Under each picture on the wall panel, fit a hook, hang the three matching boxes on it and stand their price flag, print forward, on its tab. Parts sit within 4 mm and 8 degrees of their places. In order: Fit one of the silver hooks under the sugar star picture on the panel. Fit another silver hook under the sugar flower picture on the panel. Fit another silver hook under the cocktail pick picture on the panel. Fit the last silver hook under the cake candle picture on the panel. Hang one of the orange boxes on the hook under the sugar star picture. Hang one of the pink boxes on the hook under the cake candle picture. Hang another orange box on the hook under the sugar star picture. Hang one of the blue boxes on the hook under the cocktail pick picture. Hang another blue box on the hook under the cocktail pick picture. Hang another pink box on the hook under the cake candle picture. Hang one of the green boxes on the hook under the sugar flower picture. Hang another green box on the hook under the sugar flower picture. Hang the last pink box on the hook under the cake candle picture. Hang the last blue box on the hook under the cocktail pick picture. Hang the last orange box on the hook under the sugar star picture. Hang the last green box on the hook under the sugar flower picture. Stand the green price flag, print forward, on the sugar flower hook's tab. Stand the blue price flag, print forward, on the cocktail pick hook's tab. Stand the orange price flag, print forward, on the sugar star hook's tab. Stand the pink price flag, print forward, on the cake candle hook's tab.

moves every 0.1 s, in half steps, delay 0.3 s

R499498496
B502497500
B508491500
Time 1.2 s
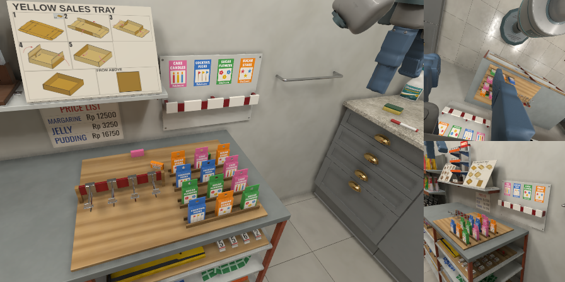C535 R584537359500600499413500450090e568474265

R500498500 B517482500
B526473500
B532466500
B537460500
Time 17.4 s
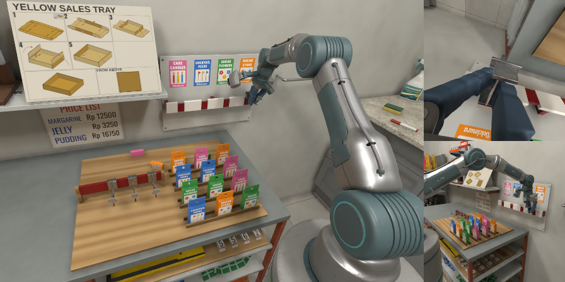C535 R558624518490595531406502465003e575535407

R497498502
R495500503
R497504502
R499508498
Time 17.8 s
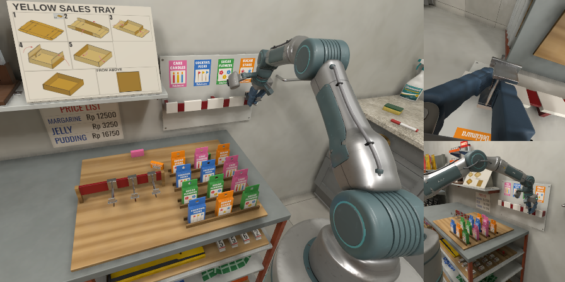C535 R558625519490595531406502465003e575537408

R499514498
R499518498
R499512498
hold
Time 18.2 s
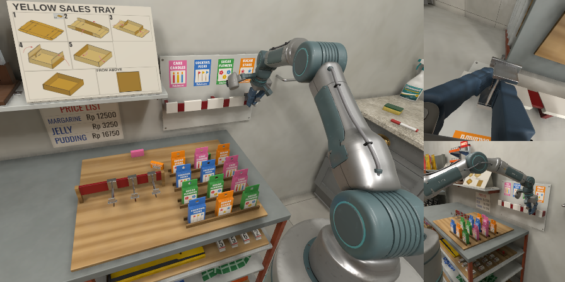C535 R557627520490595531406502465003e575539409

hold
hold
R498508497
R499518496502500499518
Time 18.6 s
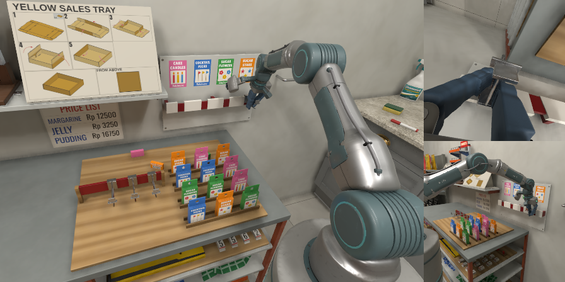C535 R557630520490595531406502465003e574540410

R501516497
hold
hold
R498492494
R497470485
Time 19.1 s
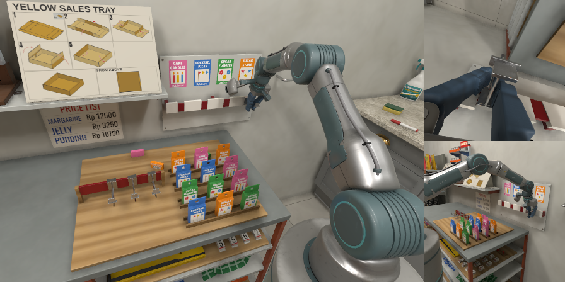C535 R557633521491594532406502465015e574540410

R492444474
R486422461
R474416455500500500510
R450434444
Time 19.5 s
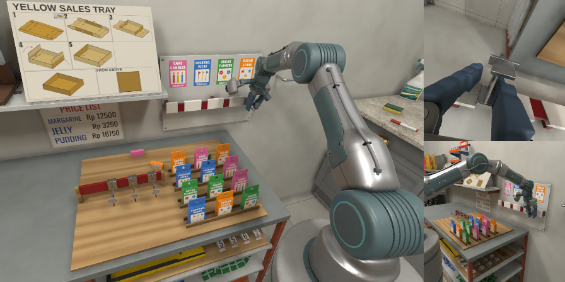C535 R557631520491594532406502465024e574538409

R429464434499500503500
R423494424
R428510418
R429518415
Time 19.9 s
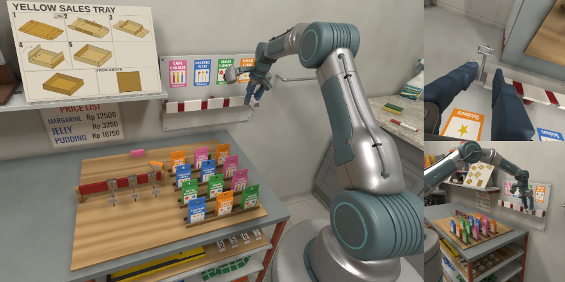C535 R551615511490594532406503465034e572525400

R429520415
R429520415
R429518415
R429518415
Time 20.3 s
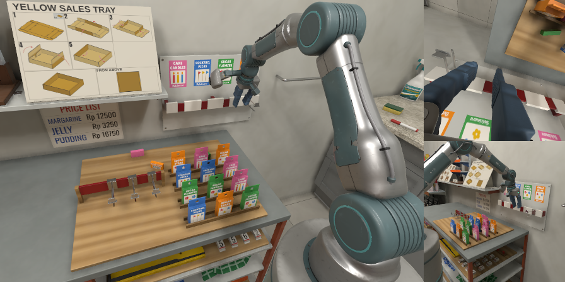C535 R537616496490594532406502465034e565515389

R430520414
R430518417
R430518417
R429520415
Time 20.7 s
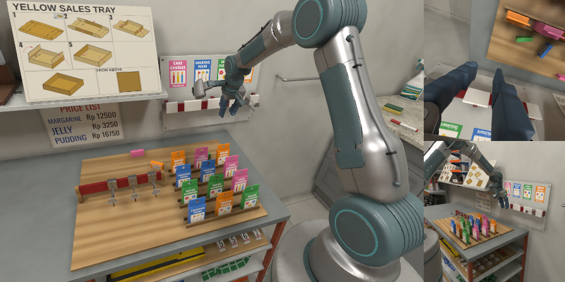C535 R521621479490594532406502465034e559510381

R429520415
R430520417499500503500
R429520420
R426520422
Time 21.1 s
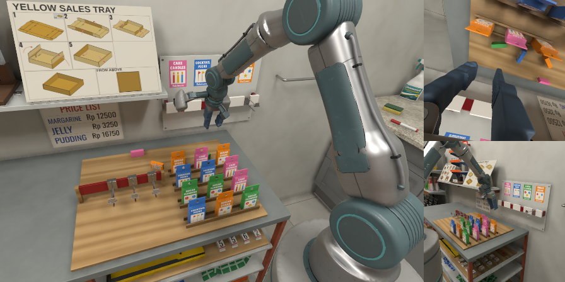C535 R505625461490594533406502465034e551507373

R424520423498498501500
R423520424
R422520427
R419520429
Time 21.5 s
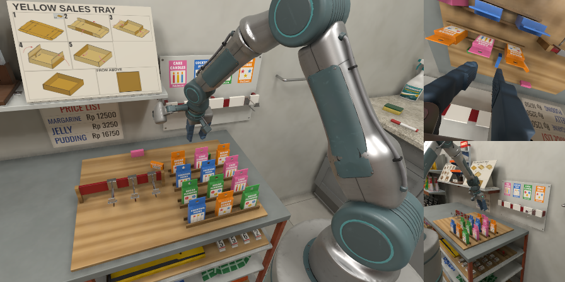C535 R487631442489594533406501465034e543507367

R420522431
R418522432
R417522433499500503500
R416520436
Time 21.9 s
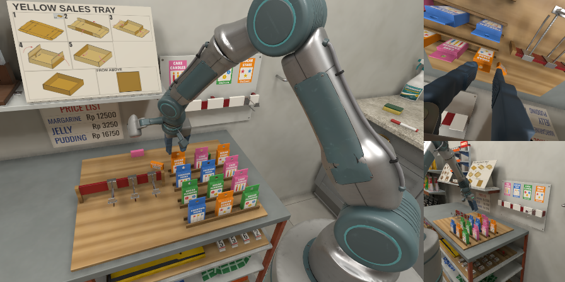C535 R470636426489594532406501465034e533511361

R416522436
R416522436
R418520435
R423518439
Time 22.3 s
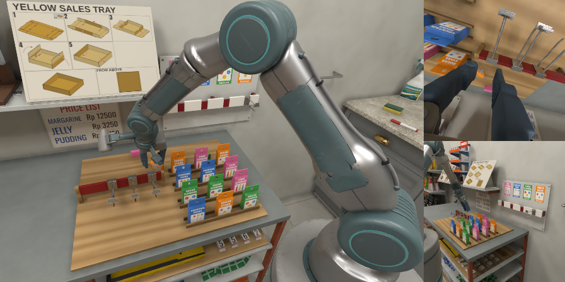C535 R451641412489594533406501465034e521517356

R429516444
R449512460
R469506475
R488500489
